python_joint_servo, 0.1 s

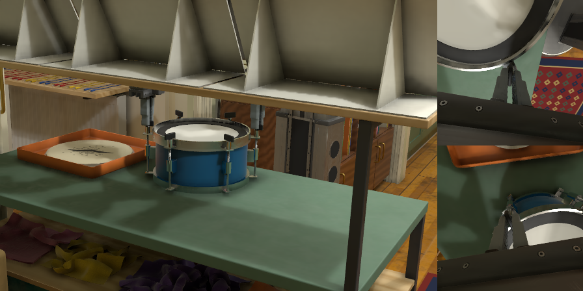R joints 99 10 -112 84 -71 11 61, 562 -104 978, 0 -1 -100, -97 -23 1, 9. L joints 104 16 -115 131 -65 -3 -69, 379 132 978, 0 0 -100, -100 1 0, 9. Torso joints 799. Base. Camera 1733 1101 1386, -75 -61 -27, -64 77 3
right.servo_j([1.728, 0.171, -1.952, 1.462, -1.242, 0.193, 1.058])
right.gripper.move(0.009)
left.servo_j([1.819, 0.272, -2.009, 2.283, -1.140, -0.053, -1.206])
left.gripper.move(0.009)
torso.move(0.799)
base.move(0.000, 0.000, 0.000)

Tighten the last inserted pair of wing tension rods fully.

right.servo_j([1.725, 0.171, -1.948, 1.456, -1.243, 0.192, 1.080])
right.gripper.move(0.000)
left.servo_j([1.820, 0.270, -2.008, 2.286, -1.139, -0.052, -1.227])
left.gripper.move(0.000)
